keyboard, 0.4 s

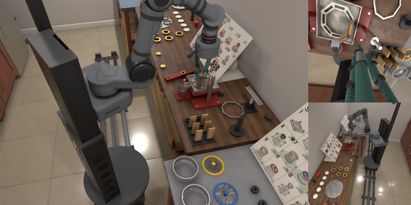R 214 670 803, 1 100 0, 94 0 -35, 26. Base. Camera 1648, -1 72 69, 100 1 0

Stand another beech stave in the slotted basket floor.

> f22 s71 q16
